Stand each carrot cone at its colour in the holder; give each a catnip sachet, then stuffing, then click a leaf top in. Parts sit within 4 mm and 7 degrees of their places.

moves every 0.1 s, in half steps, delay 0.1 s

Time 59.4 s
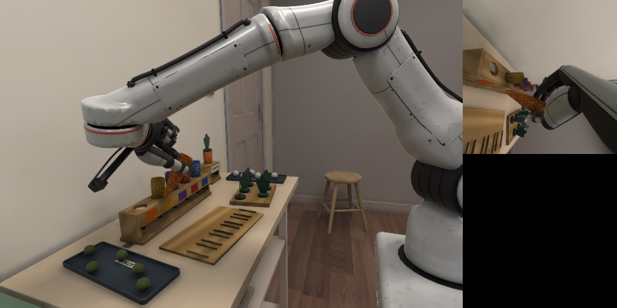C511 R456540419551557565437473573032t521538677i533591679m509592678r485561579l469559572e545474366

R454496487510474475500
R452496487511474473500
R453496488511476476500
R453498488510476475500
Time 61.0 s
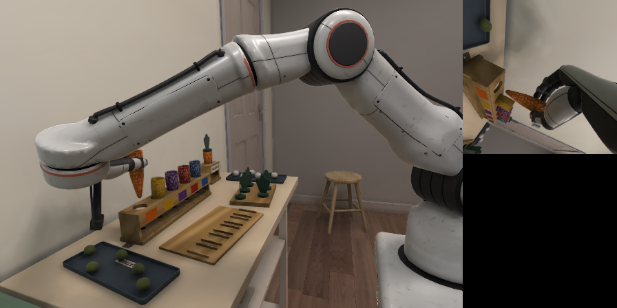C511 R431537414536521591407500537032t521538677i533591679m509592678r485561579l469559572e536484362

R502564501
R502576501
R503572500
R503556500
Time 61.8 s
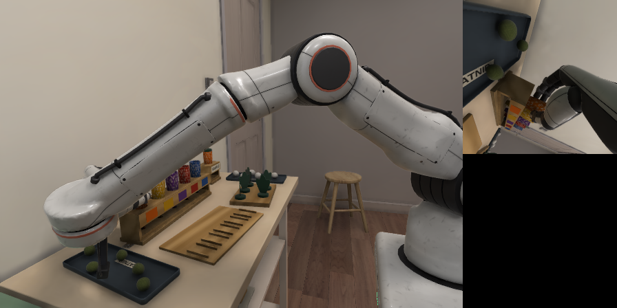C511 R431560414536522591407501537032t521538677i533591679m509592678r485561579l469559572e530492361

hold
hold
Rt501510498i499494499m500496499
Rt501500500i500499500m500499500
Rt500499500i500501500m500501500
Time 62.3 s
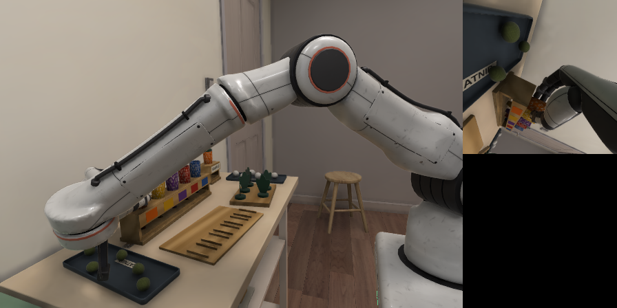C511 R431561414536522590407501537033t521538677i533592679m509593678r485561579l469559572e530492361

Rt500499500i500502500m500502500
R502496501t500499500i500502500m500503500
R502492497497500500500t500498500i500503500m500503500
R495482478489500504500t500492500i500510499m500508500r500497504l501498505
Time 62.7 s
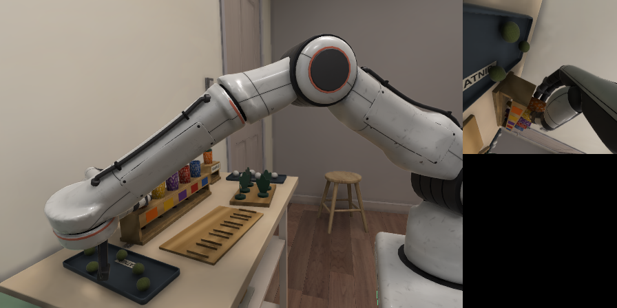C511 R431560414536522590407501537038t521536677i534594679m509595678r485561579l469559572e530492361

R485472455483500509500m500508500r501496505l500498504
R478466437476500511500t500496500r500497509l501497508
R480470435470500512500r500499507l500499505
R485476445466500514500r500499505l501500504
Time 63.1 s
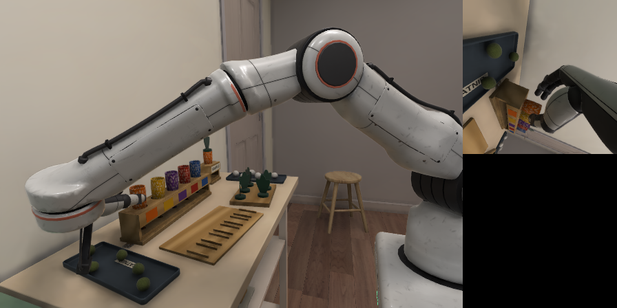C511 R427556403535537586407501537053t521529677i534604678m509603678r486557587l469556579e532490358

R491488457465500516500r500500503l501500502
R498498470465500516500r500500503l501500502
R506506479466500514500r500500503l500500502
R511514489464500513500l500500502
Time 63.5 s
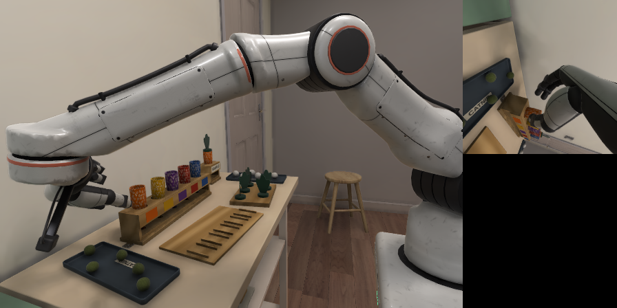C511 R425556393529561574407500537053t521529677i534604678m509604678r486557592l470556582e537484359

R513518493466500514500
R515520494465500516500l501499501
R515522494465500516500l501499501
R514522496466500514500
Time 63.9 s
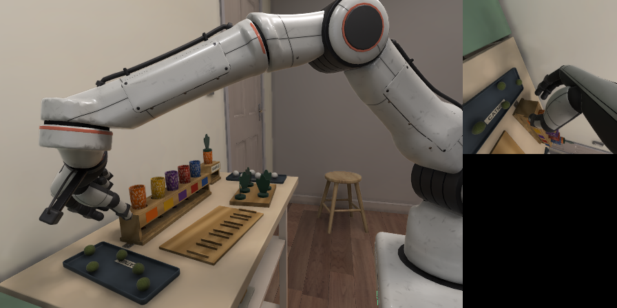C511 R427561390522580556407500537053t521529677i534604678m509604678r486557593l470556584e544476364

R514522496464500513500
R515522497464500513500
R515522497466500514500
R514518496469500514500
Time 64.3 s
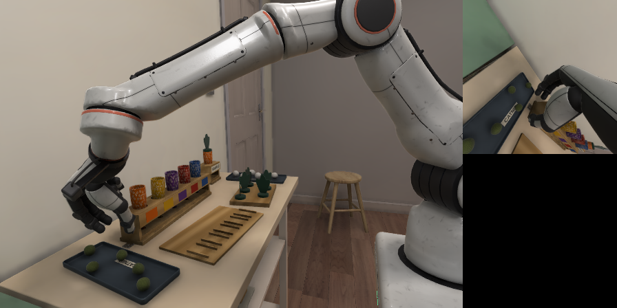C511 R429567388514593534407501536053t521529677i534604678m509604678r486557594l470555585e551470368

R512516497473502512500
R510512497480502509500
R506508499486500504500
R504502501493500502500
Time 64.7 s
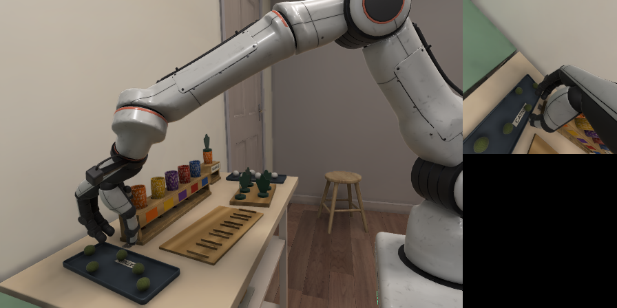C511 R430571386507598517407500537053t521529677i534604678m509604678r486557594l470555585e554467371

hold
hold
hold
R503522502500498500500t500503500i500497500m500496500
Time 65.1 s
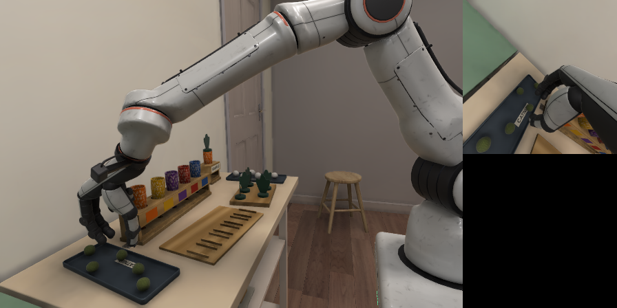C511 R430572386506599515407500537053t521529677i534604678m509604678r486557594l470555585e555467371

R503542502t500509500i500491500m500491500
R505546504t500512500i500488500m500487500
R503528502t500512500i500488500m500487500
R504514501t500511500i500487500m500487500
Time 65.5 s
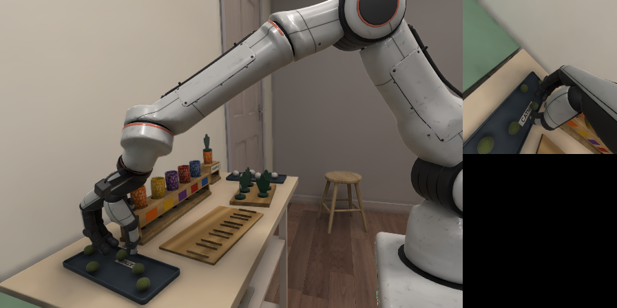C511 R430579386507599516407500536033t521539677i534594678m509593678r486557594l470555585e552469372

Rt500511500i500489500m500494500
R502498501t500504500i500494500m500494500
R502498501t500500499i500498499m500498499
Rt501501499r500501499l500500499
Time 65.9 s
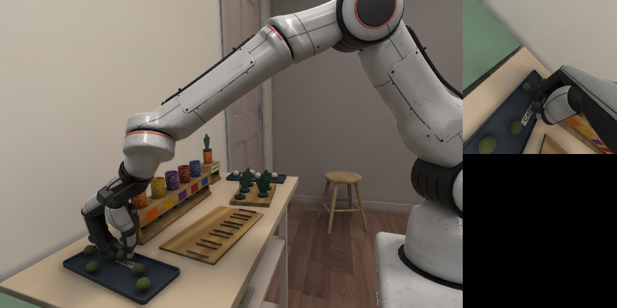C511 R430581386506599516407500536015t521547677i534583679m509583679r486557594l470555585e552469372

R503496500r500501498l500501498
R501478498r500501497
R500458500l500500498
R501430506497500500500
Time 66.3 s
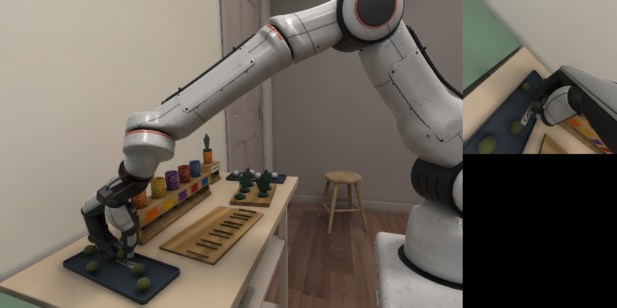C511 R430578386506599516407500536015t522546677i534583678m509583678r486558591l470556583e553468372

R503410515496500502500
R504400534495500503500
R506408551493500502500
R508416565490500503500
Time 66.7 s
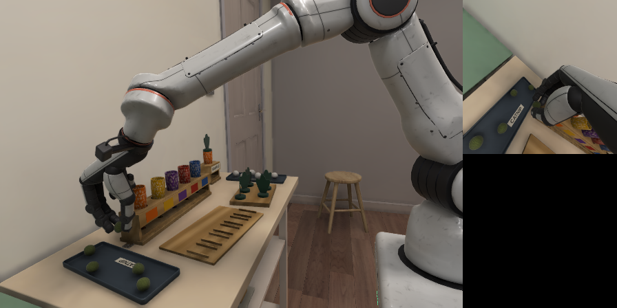C511 R430560391504599513407499536015t522547677i534583678m509583678r486558590l469556582e560464374

R509426573488500503500
R510438581488500503500
R511456583489502504500
R509478573491502505500
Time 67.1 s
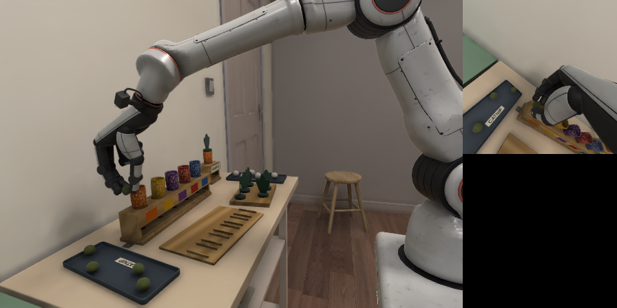C511 R432545406502600504407501536015t522547677i534583678m509583678r486558590l469556582e564462380

R507498556492500504500
R505518532496500502500
R503526512499500502500
R503518502
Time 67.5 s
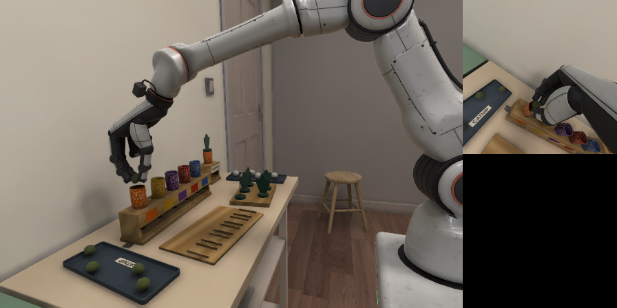C511 R432546416500600499407500536015t522547677i534583678m509583678r486558590l469556582e564463383

R503504500
hold
hold
Rt500501499
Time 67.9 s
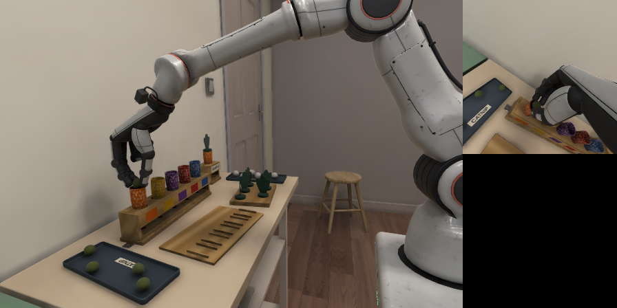C511 R432548416500600499407500536015t522547677i534583678m509583678r486558590l469556582e564463383

R501494498t500501500i500499500
R501484493499498502500t500499500i500501500m500501500
R498480483495496503500t500499500i500502500m500502500
R491496463491494505500t500498500i500503500m500503500
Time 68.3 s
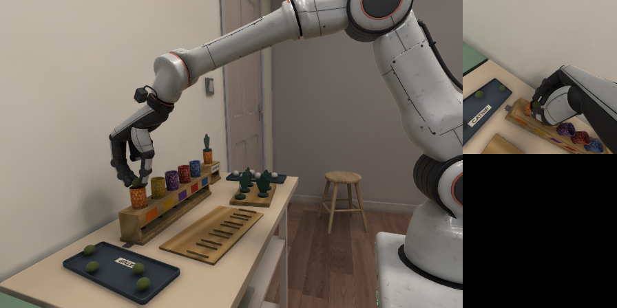C511 R432546415499600498406500535016t522546677i534584678m509583678r486558590l469556582e564462383

R485518442487490510500t500497500i500503500m500503500
R480532425483486512500t500493500i500508500m500509500r500500502l500500501
R478534421482484514500t500488500i500513500m500513500l500500502
R479536420480484515500t500486500i500515500m500516500r500500502l501500502
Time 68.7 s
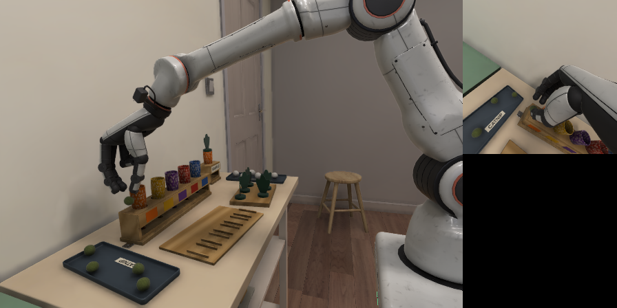C511 R428550401493599488404497528028t521541677i534590678m509590678r486558591l469556582e563463382

R481536427482486514500t500491500r500500502
R481542434483488512500i500505500l501500501
R483550441484490510500l500500501
R486556456488492509500
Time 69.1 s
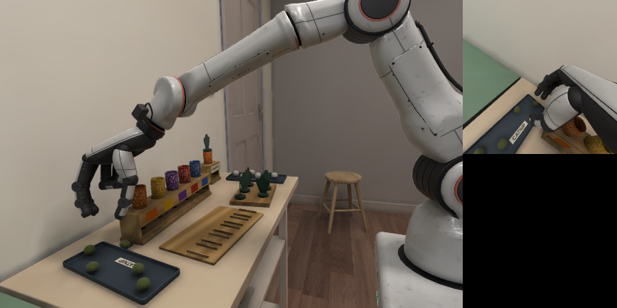C511 R423559385487596476402491518052t521530677i534603678m509604678r486558594l470556584e559465381

R491558470492496507500
R495546483495498503500
R499532492
R501516496499500502500
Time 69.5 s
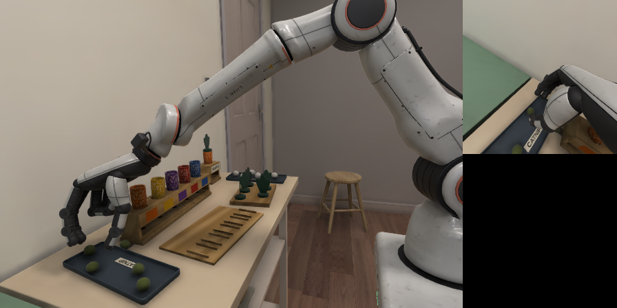C511 R420570379485594471402489515053t521529677i534603678m509604678r486558594l470556585e554468382

hold
hold
hold
hold
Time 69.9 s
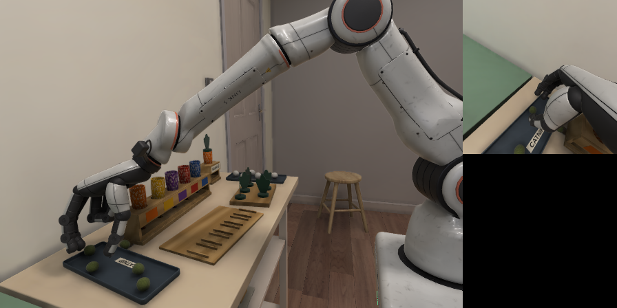C511 R420572378484594471402488516053t521529677i534603678m509604678r486558594l470556585e554468381

hold
hold
R502496501
hold
hold
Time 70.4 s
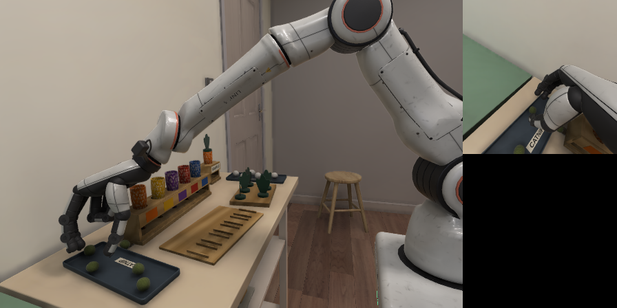C511 R420571378484594470402488516053t521529677i534603678m509604678r486558594l470556585e554468381

hold
R502520497t500506500i500495500m500495500
R501542493t500512500i500489500m500489500
R501546493t500512500i500488500m500488500
R500530497t500511500i500488500m500488500
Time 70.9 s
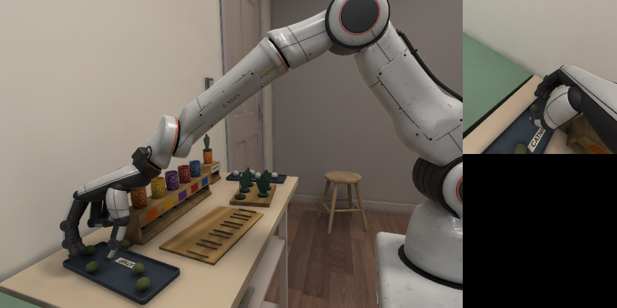C511 R420578377485594470402489515037t521538677i534595678m509596678r486558594l470556585e551470382

R501514498t500510500i500488500m500488500
Rt500509500i500495500m500495500
Rt500504500i499495500m500495500
R502498501t500500499i499500500m500499499r500500499l501500499
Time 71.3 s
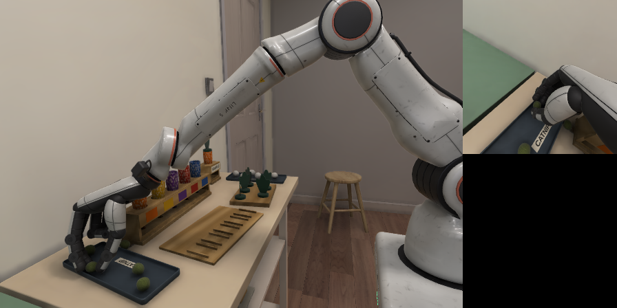C511 R420581377484594471402488516016t522548677i534584678m509586679r486558594l470556585e550471382

Rr500500498l501500498
R502496501r500500497
R505478504l500500498
R507456508t500502500i500498500m500498500r500500498
